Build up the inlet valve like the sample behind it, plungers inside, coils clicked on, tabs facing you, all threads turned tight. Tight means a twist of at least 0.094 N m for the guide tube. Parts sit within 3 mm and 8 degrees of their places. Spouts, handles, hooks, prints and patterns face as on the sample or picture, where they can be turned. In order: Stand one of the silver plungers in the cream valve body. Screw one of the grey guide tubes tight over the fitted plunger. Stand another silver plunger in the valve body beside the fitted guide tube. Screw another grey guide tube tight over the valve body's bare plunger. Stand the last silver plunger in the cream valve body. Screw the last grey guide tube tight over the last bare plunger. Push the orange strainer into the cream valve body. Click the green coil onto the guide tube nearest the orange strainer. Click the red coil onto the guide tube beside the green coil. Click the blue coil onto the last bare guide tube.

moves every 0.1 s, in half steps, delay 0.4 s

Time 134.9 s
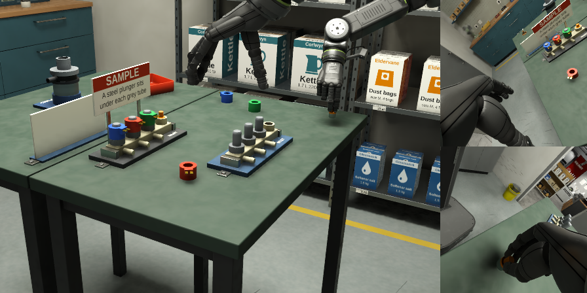C522 R576602572500600500469501405004t512530604i520548605m506547605r492533551l482533545e647526600 L506549430500600500595500468081t513510603i518411604m503410605r489410602l476412586e574506362

R401474411499548502500t502514495m500494497
R401476411499548502500i498491497m500493497r499501499
R399476410499548502500t501514495l500501499
R401476411501548503500e393474462
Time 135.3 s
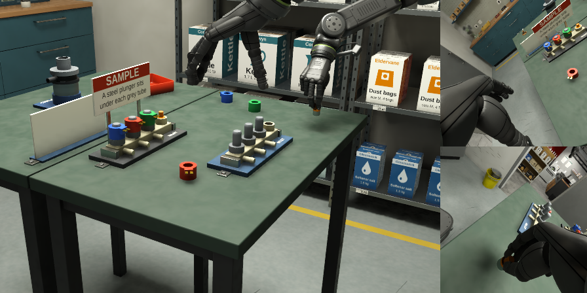C522 R562597560501600501446501416003t513531604i520548605m505547604r492534548l482533544e638524599 L505549430500600500595500468081t513510603i518411604m503410605r489410602l476412586e574505362

R405480416501548503500t501512496i498492497m500494497r500501499
R413482422501546503500t501510497i499494498m500495498
R429490437501544503500t501509497i499495498m500496498
R448498452501538503500t501508498i499496499m500497499r500501500
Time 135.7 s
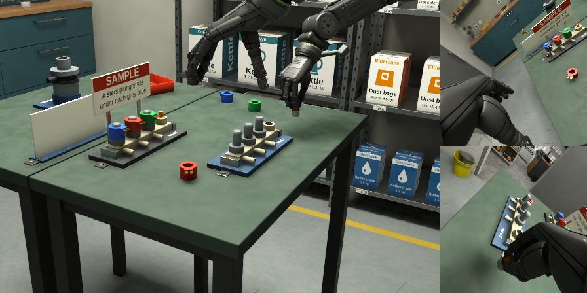C522 R546594546501600500426501432003t513531604i520547605m505546605r491535547l482535543e623522594 L506549430500600500595500468081t513510603i518411604m503410605r489410602l476412586e574505362

R467502473501526503500t501506498i499497499m500498499
Rt501505499r500500501l500500501
R495500497499506502500t500503499i499497499m500499499r500499502l500500502
Rt500502499i499498499l500499502
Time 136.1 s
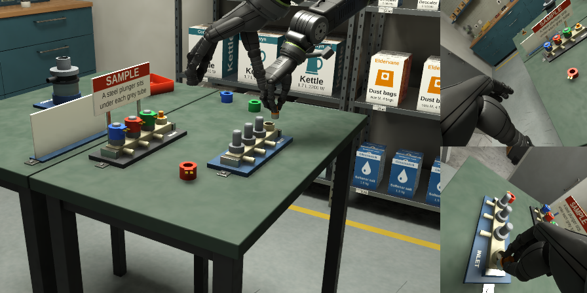C522 R534592535501600501412501452004t512531604i520548605m505546605r492536547l482535543e610520588 L505549430500600500595500468081t513510603i518411604m503410605r489410602l476412586e574506362

Rt500502499r500499503l501499503
Rm500499500
Rt501507498i499496498m500498499
Rt501512496i499493498m500495498r500500499l500500499
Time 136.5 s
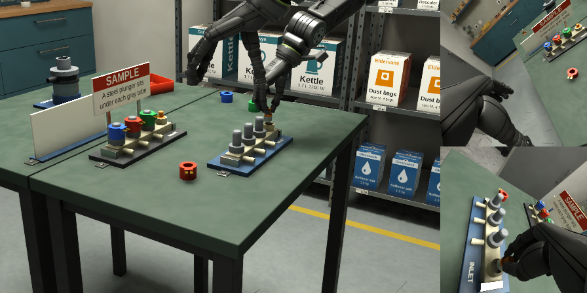C522 R531592534500600500410500457005t512530604i520548606m505547605r492535549l482535544e608521586 L506549430500600500595500468081t513510603i518411604m503410605r489410602l476412586e574506362

R504500501
R506500502t501512496i499493498r500500498l500500498
Rt501511497r500501498l500501498
Rt501509497i499494498m500496498
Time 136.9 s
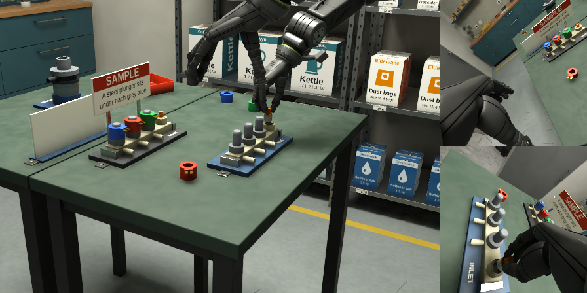C522 R531592534500600500410500457004t512530604i520548605m505547605r492535551l482534546e608521586 L506549430500600500595500468081t513510603i518411604m503410605r489410602l476412586e574506362

Rt501508498i499495498r500501498
Rt501506498i499496498m500497498
Rt501504499i499497499m500498499r499500500
Rt501503499i499498499m500499499r500500501l500500501
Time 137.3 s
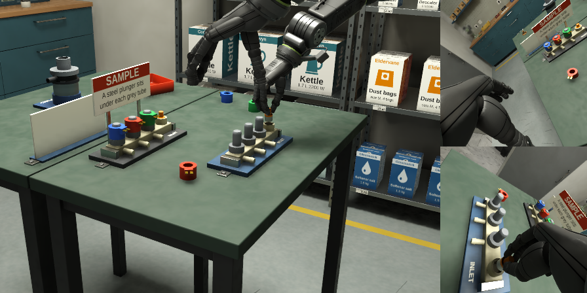C522 R532593534500600500410500457004t512531604i520547605m505547605r492535548l482535544e608521587 L506549430500600500595500468081t513510603i518411604m503410605r489410602l476412586e574506362

R504500501499500502500m500499500r500499502l501499502
R506500502498500506500t500504499i499497499r500499502
R506504502t500506498i499496499m500498499
R506508502t501508498m500497499
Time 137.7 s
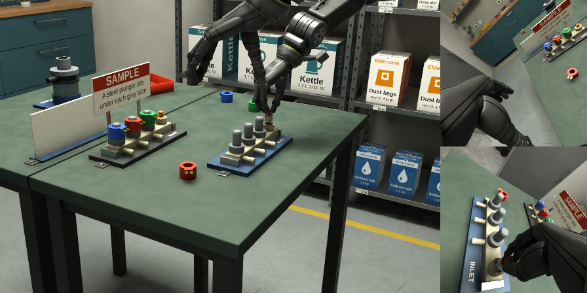C522 R532593534500600500410500457005t513530604i520548605m505547605r491536548l482535543e608521587 L506549430500600500595500468081t513510603i518411604m503410605r489410602l476412586e574506362

R503512502499500502500t501507498r500501499l500501499
R502514501
R502516501t501505499
R503516499t501503499i499497499m500498499
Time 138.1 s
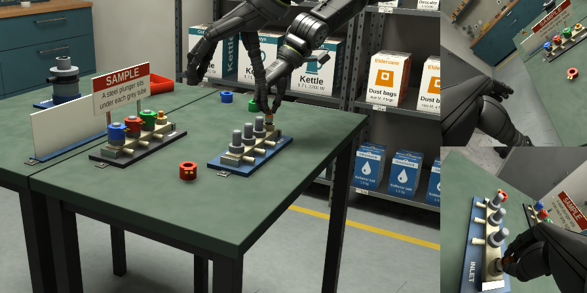C522 R532593534497600499410497457005t512530604i520548605m505547605r492535550l482534545e610522587 L506549430500600500595500468081t513510603i518411604m503410605r489410602l476412586e574506362

R503514499r500499501l500499501
Ri499498499m500499499
Rt500503499r500499502l500499502
Rt501506498i499496498m500498499
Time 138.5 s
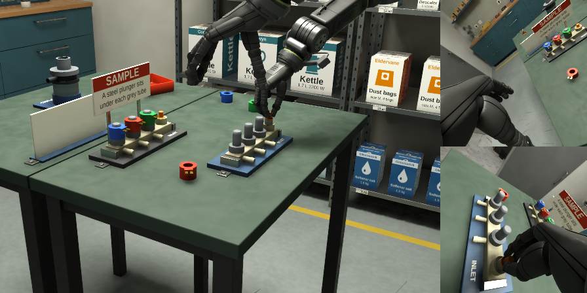C522 R532595534497600499410497457005t513530604i520548605m505547605r492536549l482535544e609524587 L506549430500600500595500468081t513510603i518411604m503410605r489410602l476412586e574506362

Rt501511497i499494498m500496499r500501500l501500500
Rt502516494i499492497m500494497r500501498l501501498
Rt502519492i498490496m499492496
Rt501509497i499495498m500496498r500500499l500500499
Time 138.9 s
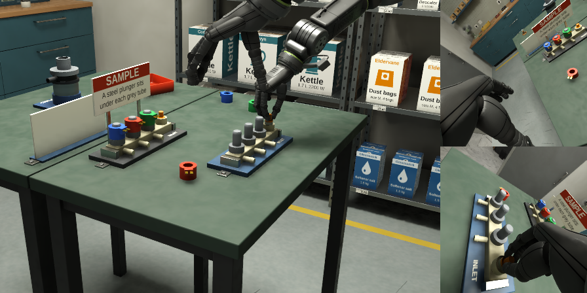C522 R532596534497600499410497457005t513530604i520548605m505547604r492534550l482534546e609524587 L506549430500600500595500468081t513510603i518411604m503410605r489410602l476412586e574505362

R504498501t500499500i499500500m500499500r500500501l500499501
R503490502t500497500i500501500m500501500
R504480501t500497500i500502500m500502500
R500474500t500497500i500502500m500503500r500499501l500500501e497480501
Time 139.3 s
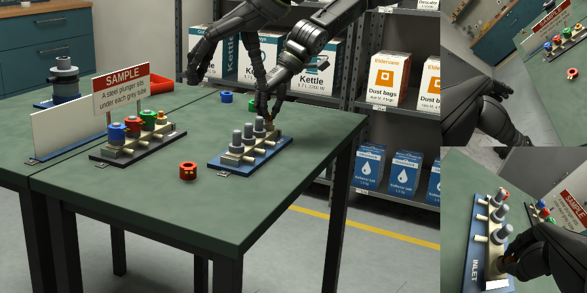C522 R532596534497600499410497457003t513531604i520547605m505546604r492535549l482534544e609524587 L506549430500600500595500468081t513510603i518411604m503410605r489410602l476412586e574506362

R496472499t500497501i499503500m500503500
R490480500500508500500t500492500i499509500m500510500r500499502l500500501
R486488500500522500500t500490500i500511500m500512500r500499503l500500501
R486496500501534498500r500500504l500500501
